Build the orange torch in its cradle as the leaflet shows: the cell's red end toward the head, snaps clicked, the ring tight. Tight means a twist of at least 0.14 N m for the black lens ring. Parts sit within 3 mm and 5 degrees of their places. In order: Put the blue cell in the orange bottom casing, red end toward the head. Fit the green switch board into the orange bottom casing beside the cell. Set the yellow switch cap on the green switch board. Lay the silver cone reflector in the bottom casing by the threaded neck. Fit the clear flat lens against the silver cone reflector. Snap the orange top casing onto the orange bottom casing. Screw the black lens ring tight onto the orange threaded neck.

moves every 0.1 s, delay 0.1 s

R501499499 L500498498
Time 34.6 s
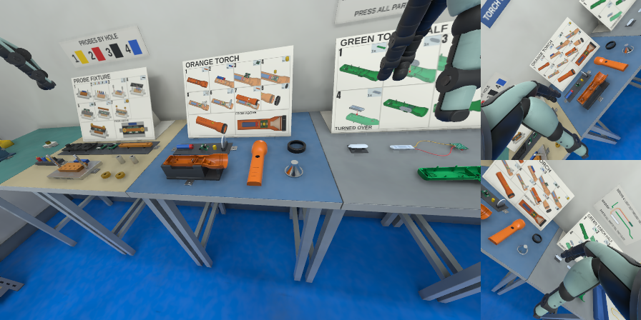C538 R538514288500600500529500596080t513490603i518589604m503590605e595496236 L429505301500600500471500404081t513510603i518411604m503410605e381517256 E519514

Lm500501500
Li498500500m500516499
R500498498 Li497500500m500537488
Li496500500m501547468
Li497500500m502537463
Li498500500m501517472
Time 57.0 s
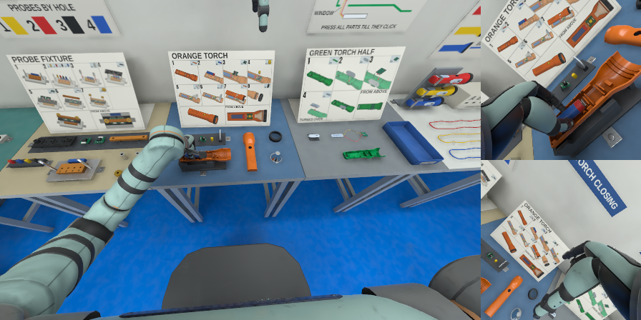C556 R511522342500600500493500600061t513489603i513589604m505537562e581492290 L461620337501600500508500400005t513473604i514448604m506462552e413606267 E496548

L501503498
hold
L500499499t502490497i501510497
Lt500497499i500504499
Lt500501500i500500499
Lt500502500i500499500
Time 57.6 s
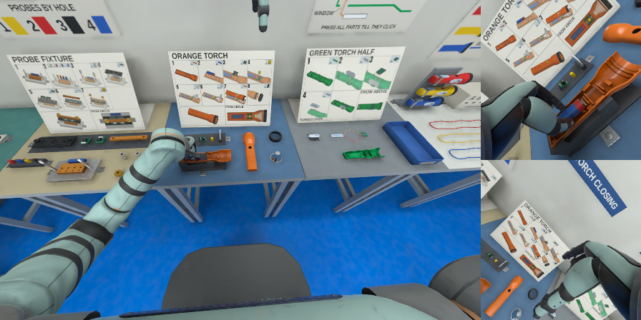C556 R511522342500600500493500600061t513489603i513589604m505537562e581492290 L461621337501600500507500400006t513473604i513447605m506462552e413607266 E496548

Li500499500
Li500499500
hold
L501495499t500502500i500499500
L501490499t499500500m500501510
L502489499t500493499i500506499m500501508
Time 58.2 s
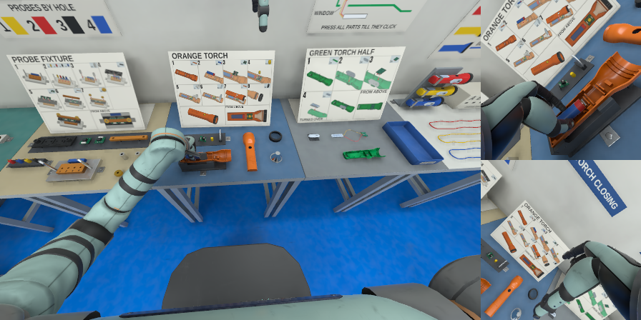C556 R511522342500600500493500600061t513489603i513589604m505537562e581492290 L461621337501600500508500400008t513474604i514446605m506462552e413607267 E496548

L502491499t501487496i501512496m500501504
L501494499t500501501i499499501m499500503e499497504
L501497499t499501502i499499502
L500500499m500500503
L500501499i500502500
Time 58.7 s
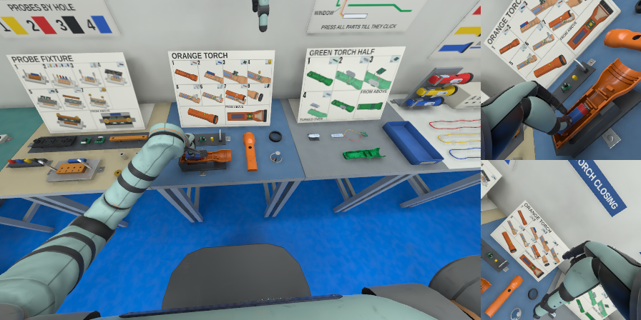C556 R511522342500600500493500600061t513489603i513589604m505537562e581492290 L462617337501600500508500400001t513470604i513449605m505464561e414606268 E496548

Lt500493498i501508498m501500500
L501500499t500499500i500502500m500500501
hold
Lm499500500
hold
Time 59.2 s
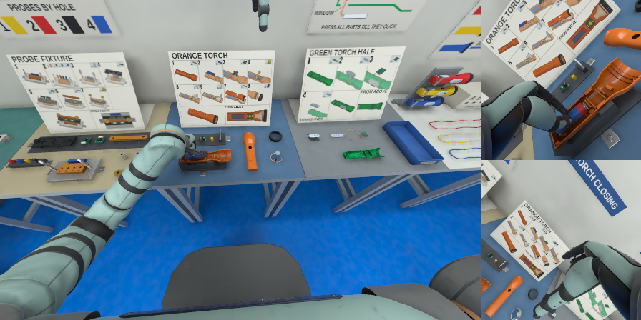C556 R511522342500600500493500600061t513489603i513589604m505537562e581492290 L462618337501600500508500400000t512469605i513452606m505464563e414606268 E496548

hold
L500500499
L500503499
L500505499
L500506499
L500506499
